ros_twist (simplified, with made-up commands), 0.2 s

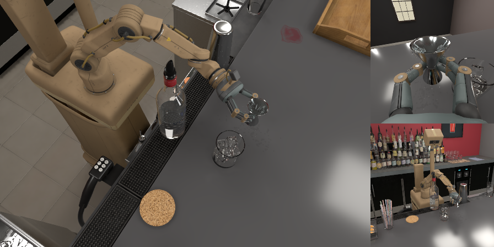R 608 63 134, 95 -29 -14, -30 -95 -1, 17, tips 0 -15 122, 10 16 123, -10 16 123. Camera 616 -349 797, -21 39 -90, 86 51 2

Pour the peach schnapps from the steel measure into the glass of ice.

twist: {linear: {x: -0.055, y: -0.123, z: 0.053}, angular: {x: -0.04, y: 0.00, z: -0.25}}
gripper: {position: 0.002}
thumb: {thumb_x: 0.000, thumb_y: 0.000, thumb_z: 0.000}
index: {index_x: 0.000, index_y: 0.000, index_z: 0.000}
middle: {middle_x: 0.000, middle_y: 0.000, middle_z: 0.000}
